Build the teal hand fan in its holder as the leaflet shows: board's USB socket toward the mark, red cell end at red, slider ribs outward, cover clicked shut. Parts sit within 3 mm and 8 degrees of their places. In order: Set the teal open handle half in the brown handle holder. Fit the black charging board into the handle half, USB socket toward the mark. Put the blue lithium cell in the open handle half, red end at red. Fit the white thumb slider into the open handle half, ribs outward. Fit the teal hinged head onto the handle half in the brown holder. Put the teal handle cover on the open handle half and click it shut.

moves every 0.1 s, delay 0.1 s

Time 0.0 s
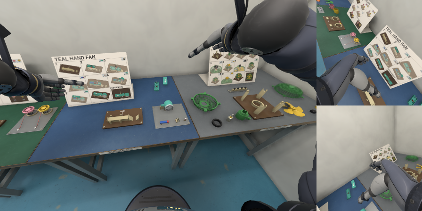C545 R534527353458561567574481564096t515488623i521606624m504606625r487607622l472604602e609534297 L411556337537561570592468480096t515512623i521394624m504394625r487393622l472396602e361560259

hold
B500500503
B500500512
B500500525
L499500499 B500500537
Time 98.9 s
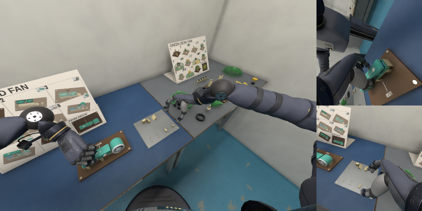C545 R512592331461589475443498582062t515508624i524585625m506585625r490540566l479539559e617556289 L431608292539589526446499584016t518474624i517432625m507455563r490457556l478458551e357554240

hold
hold
L500500500
L500497500
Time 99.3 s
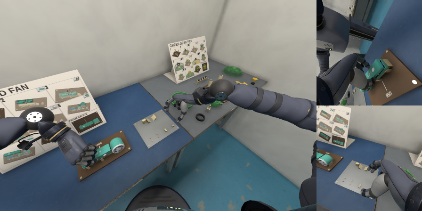C545 R512592331461589475443498582062t515508624i524585625m506585625r490540566l479539559e617556289 L431608292539588526446499584016t517474624i517432625m507455563r490457556l478458551e357554240

L499498501
L499499501501499500500
L499501501501498500500
L499502500501498500500
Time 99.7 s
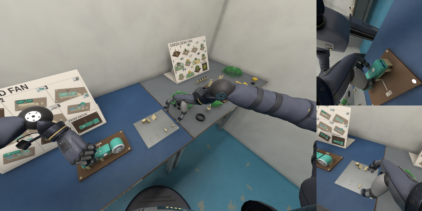C546 R512592331461589475443498582062t515508624i524585625m506585625r490540566l479539559e617556289 L431607292538588527445498584016t517474624i517432625m507455563r490457556l478458551e357554240

L499504500
L499505500
hold
hold
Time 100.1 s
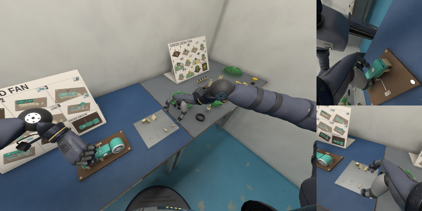C545 R512592331461589475443498582062t515508624i524585625m506585625r490540566l479539559e617556289 L430608293538588528444498583016t517474624i517432625m507455563r490457556l478458551e356553239

hold
L500505500
L500508500
L500509500
L500511501
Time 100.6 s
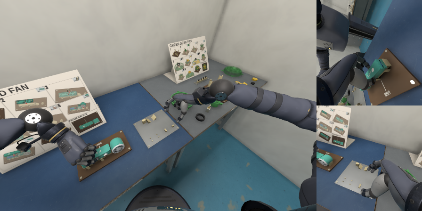C545 R512592331461589475443498582062t515508624i524585625m506585625r490540566l479539559e617556289 L430609293538588528444498583016t516475624i517432625m507455563r490457556l478458551e356553239

L500512501500501501500t502473491
L500512501
hold
L500510501
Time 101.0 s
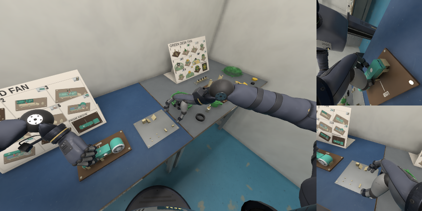C545 R512592331461589475443498582062t515508624i524585625m506585625r490540566l479539559e617556290 L430610293538588528445497583017t515475624i516432625m507455563r490457556l478458551e356553239

hold
hold
L499510501
L499511502
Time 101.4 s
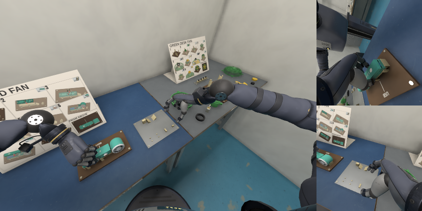C545 R512592331461589475443498582062t515508624i524585625m506585625r490540566l479539559e617556290 L430610293538588528445497583017t514475624i516433625m507455563r490457556l478458551e356554239

L500512502
L500510502
L500511502
hold
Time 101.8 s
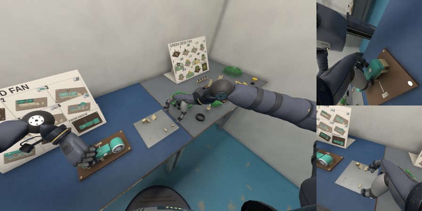C545 R512592331461589475443498582062t515508624i524585625m506585625r490540566l479539559e617556290 L430611293538588528445497583016t513475624i516433625m507455563r490457556l478458551e356554240

hold
L500506502
L500502501
L500500501
L500501501501500501500
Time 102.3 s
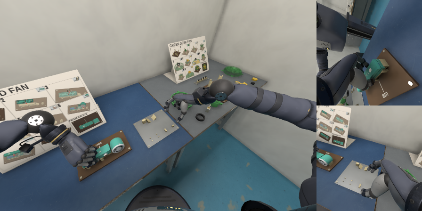C545 R512592331461589475443498582062t515508624i524585625m506585625r490540566l479539559e617556289 L430611292538588528445497583016t513474624i517433625m507455563r490457556l478458551e356553239

L500505502t505480494i503526490
L499507502
hold
L498508502t504478492i500525490
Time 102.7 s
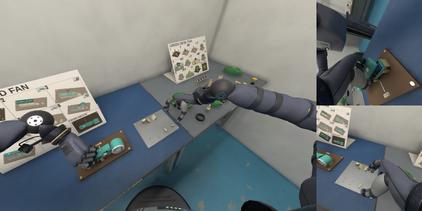C545 R512591331461589475443498582062t515508624i524585625m506585625r490540566l479539559e617556290 L431610292537588530444496583010t513470623i519434625m507455563r490457556l478458551e356553239

hold
hold
L500509503
L500511503
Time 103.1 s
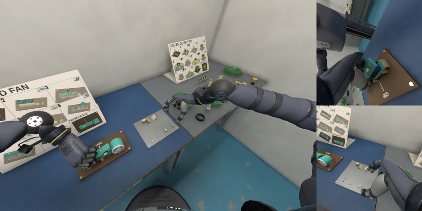C545 R512592331461589475443498582062t515508624i524585625m506585625r490540566l479539559e617556290 L430611292537588530444495583010t511470623i515435624m507455563r490457556l478458551e356553239

L499514503499501499500
L499516504
L500518504
L500519504
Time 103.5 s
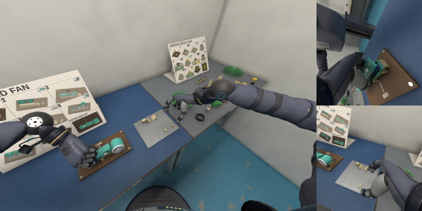C545 R512592331461589475443498582062t515508624i524585625m506585625r490540566l479539559e617556290 L430611293538587531445495583010t509470622i515435624m507455563r490457556l478458551e356552239

L499519505497501500500
hold
hold
L499519505
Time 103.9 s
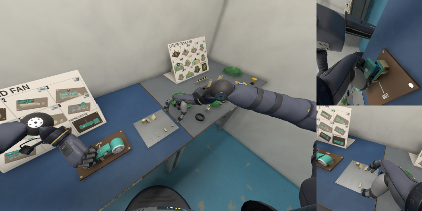C545 R511592332461589475443498582062t515508624i524585625m506585625r490540566l479539559e617556290 L430612293538587531444495583009t506469622i515436624m507455563r490457556l478458551e356553239

L499520505
L499522506
hold
R498502504 L498502503499500500500
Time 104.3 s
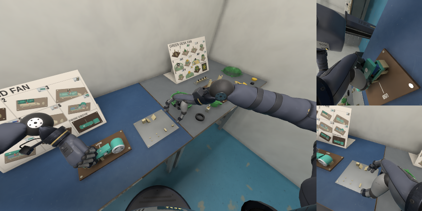C545 R511592332461589475443498582062t515508624i524585625m506585625r490540566l479539559e617556291 L430612293538587531444495583009t506469621i515436624m507455563r490457556l478458551e356552239

hold
hold
hold
L498504503
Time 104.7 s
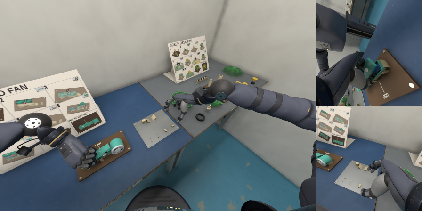C545 R512592331461589475443498582062t515508624i524585625m506585625r490540566l479539559e617556289 L430611291538587531444496583009t508469622i515436624m507455563r490457556l478458551e356551237

Lt507484496i503517495
L498503503500500500500t502494499i501506499
Lt500501500i500499500
L498502503t500502500i500499500
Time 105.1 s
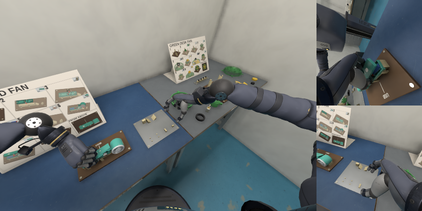C545 R512592331461589475443498582062t515508624i524585625m506585625r490540566l479539559e617556289 L430611292539587530444496583009t508469622i515436624m507455563r490457556l478458551e356552238

L497501503t500501500i500501500
L497500503t500502500i500500499
L498500503t500505500i500498500
L498500503t500506500i500498499
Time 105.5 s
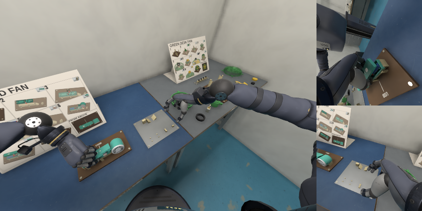C545 R512592331461589475443498582062t515508624i524585625m506585625r490540566l479539559e617556289 L430611292539587531444496583012t508470622i515431625m507455563r490457556l478458551e356552237

Lt501510501i500497500m500501502r500501501l500501501
L499500501t504507501i501495500m500501505r500502504
Lt505507502i501492501m500502507l500501504
L500499500t505504501i501492501m500501507r500501507l501503505
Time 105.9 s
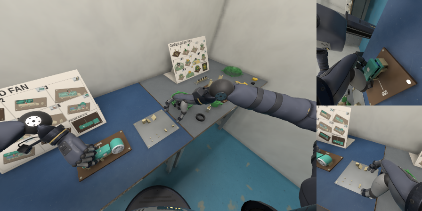C545 R512592331461589475443498582062t515508624i524585625m506585625r490540566l479539559e617556289 L429611293538587531444496583024t509479623i515426624m507456565r490458557l478459551e356552238

L500498499t504505501i500493501m500500506l501502506
L501498499t502505500i499498500r500501504l500500503
L501498498i499501500m499500503r500500502l500499503
Lr500500502l500500502
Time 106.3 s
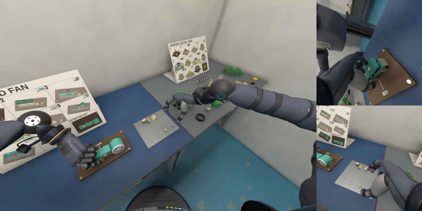C545 R512592331461589475443498582062t515508624i524585625m506585625r490540566l479539559e617556289 L429610293538587531444496583033t514485624i515418625m507457573r490459564l479461557e356552237

L500499500i500501500
hold
L500500500
hold
L502498499498500500500
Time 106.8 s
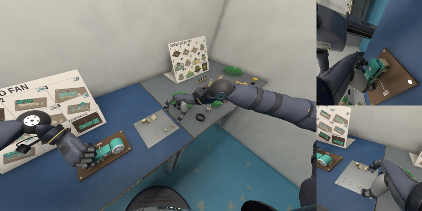C546 R512592331461589475443498582062t515508624i524585625m506585625r490540566l479539559e617556289 L430610292539587531444496583034t514487624i515420625m506457574r490460566l478461559e356551237

L503496498497500501500
L504496498496500501500
L504496498496500501500
hold
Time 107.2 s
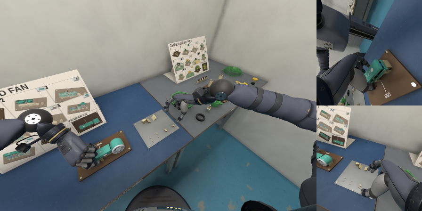C545 R512592331461589475443498582062t515508624i524585625m506585625r490540566l479539559e617556289 L431608292538589526444499583034t514487624i515420625m506457574r490460566l478461559e356553239

hold
hold
Lt500491500i500509500
Lt500488500i500512500
Li500512500
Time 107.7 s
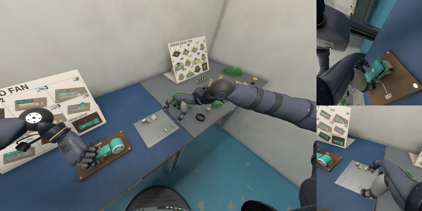C545 R512592331461589475443498582062t515508624i524585625m506585625r490540566l479539559e617556289 L431608291537589525444500583029t514484624i515423625m506457574r490460566l478461559e357554239

Lt500490500i500508500
Li500506500
Lt501494499i501510498m500499499r500500499
Lt502484495i503521493m501500497r500500497l501500498
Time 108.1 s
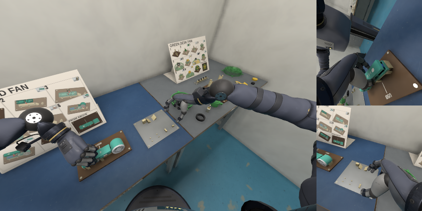C545 R512592331461589475443498582062t515508624i524585625m506585625r490540566l479539559e617556289 L431608291537589525444500583017t514476625i515430626m506457574r490460566l478461559e357554239

Lt503475491i505529489
Li504526490m500500497r500500497l501499497
Lt503472491i504527490m500500497r500500497
Lm500500497l501500498
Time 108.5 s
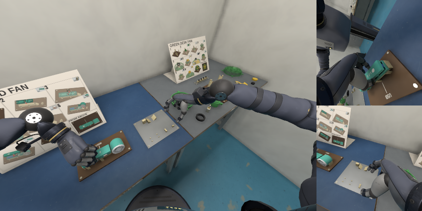C545 R512592331461589475443498582062t515508624i524585625m506585625r490540566l479539559e617556289 L431608291537589525444500583016t515476624i515433625m506457571r490460563l479460557e357554239

Lm500500497r500500497l500500498
hold
L500497500m500500497r500500497l500500498
L500492499
L498488500m500500497r499499497l500499498
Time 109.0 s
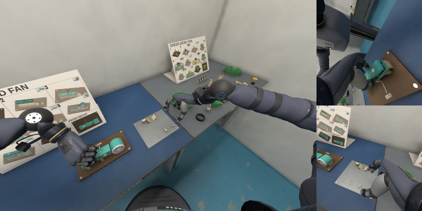C545 R512592331461589475443498582062t515508624i524585625m506585625r490540566l479539559e617556289 L431608291537589525444500583016t515476624i515433625m507457567r491460559l479460554e357554239

L496486501
L496489501
Lt503472491m500499499r500499499l500499499
L499499500
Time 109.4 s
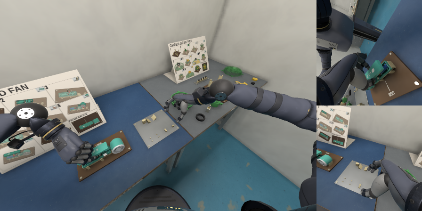C545 R512592331461589475443498582062t515508624i524585625m506585625r490540566l479539559e617556289 L430603292537589526444500583016t515476624i515433625m507457564r490459557l478459552e356552238

hold
Lm500499499r500498499
L501503500
L501508499501499500500
L500511499502499501500
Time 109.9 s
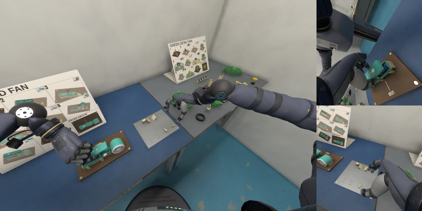C545 R512592331461589475443498582062t515508624i524585625m506585625r490540566l479539559e617556289 L430603292537589526444500583017t514476624i515433625m507455563r490457556l478458551e356552238

L500512499
L500510500501499501500
L500508500
L500505500
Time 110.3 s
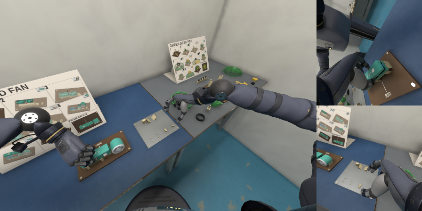C545 R512592331461589475443498582062t515508624i524585625m506585625r490540566l479539559e617556289 L430607292536589528443497582017t514476624i515433625m507455562r490457556l478458551e356552238

hold
L500501500
hold
hold
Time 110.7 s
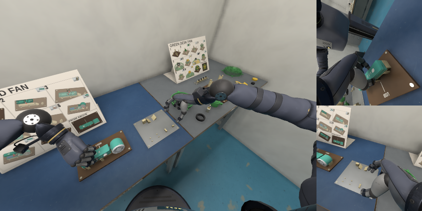C545 R512592331461589475443498582062t515508624i524585625m506585625r490540566l479539559e617556289 L430609292536589528443497582017t514476624i515433625m507455562r490457556l478458551e356552238

hold
hold
L500502500
L500504500
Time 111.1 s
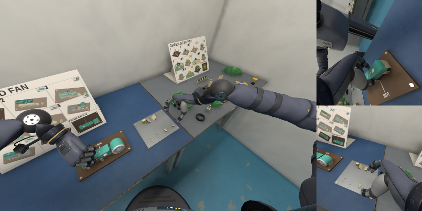C545 R512592331461589475443498582062t515508624i524585625m506585625r490540566l479539559e617556289 L430609291536589528443497582017t514476624i515433625m507455562r490457556l478458551e356552238

L500505500
R500500500 L500507500
L500509500
L500509500
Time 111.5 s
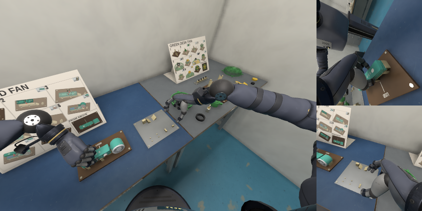C545 R512592331461589475443498582062t515508624i524585625m506585625r490540566l479539559e617556289 L430609292536589529442497582017t513476624i515433625m507455562r490457556l478458551e356552238

L500508500
hold
hold
hold
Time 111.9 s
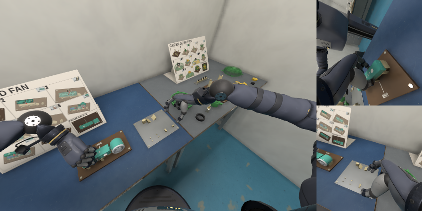C545 R512592331461589475443498582062t515508624i524585625m506585625r490540566l479539559e617556289 L430610292536589529442497582017t513476624i515433625m507455562r490457556l478458551e356552238

L500504500
L500501500500500500500t504479494i504521493
L500501500t501493499i501507499
Lt500501500i500499500
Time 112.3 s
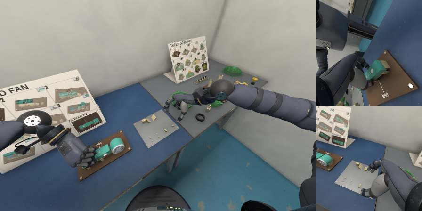C545 R512592331461589475443498582062t515508624i524585625m506585625r490540566l479539559e617556289 L430610291536589529442497582017t513476624i515433625m507455562r490457556l478458551e356552238

Lt499502500i499498500
Lt500503500i500497500
Lt500504500i500496500
Lt501510500i500490500m500501505r500502504l500501501
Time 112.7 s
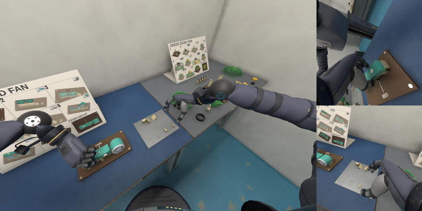C545 R512592331461589475443498582062t515508624i524585625m506585625r490540566l479539559e617556289 L430610291536589529442497582021t512479624i514430625m507455562r490457556l478458551e356552237

Lt502508500m500501506l501502505
Lt502505500m500500506r500502507l500501504
Lm500500506r500500504l500501503
Li501499500m500500505r500500502l500500502
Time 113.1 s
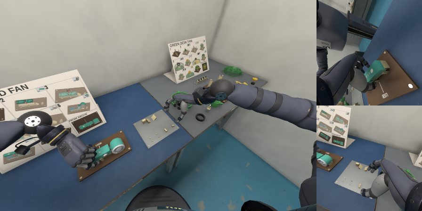C545 R512592331461589475443498582062t515508624i524585625m506585625r490540566l479539559e617556289 L430610291536589529442497582034t514487624i514421625m507456568r490459560l478460555e356552238

Lm500501505r500500502
L502499501l501500502
L508498505499501499500r500500502
L514498509498501499500r500500502l500500502
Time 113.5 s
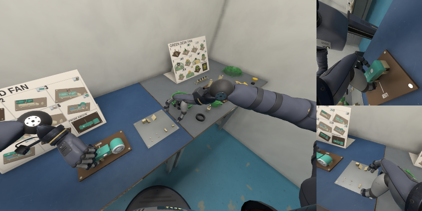C545 R512592331461589475443498582062t515508624i524585625m506585625r490540566l479539559e617556289 L430610292536589529442497582034t515487624i515420625m507457574r490459563l478460557e356552238

L516501510498501499500
L514504509498501499500t501496500i500503500r500501502l500501502
L508503506t501492500i500507500m500500499r500501500l501500500
L502501503t500497500i499503500m499500500r500501501l501500501
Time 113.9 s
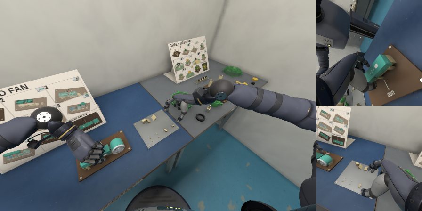C546 R512592331461589475443498582062t515508624i524585625m506585625r490540566l479539559e617556289 L436610295538589525444500583033t515487624i515420625m507457574r490459566l478461559e358561245

L499500501t500491499i500509499m500500499r500500499l500500499
Lt500501500i500498500m500500501r500500501l500500501
hold
Lt500499501i500498501m500500501
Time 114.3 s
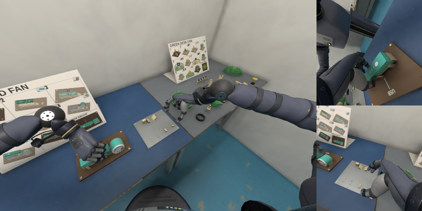C545 R512592331461589475443498582062t515508624i524585625m506585625r490540566l479539559e617556289 L436611296538589525444500583022t515479624i515427625m506457574r490460566l479461559e358562246

Lt500496500i500499500
Lr500500499
Lt500497499i500505499m500500499l500500499
Lt501489498i501514498m500500497r500500497l500500498
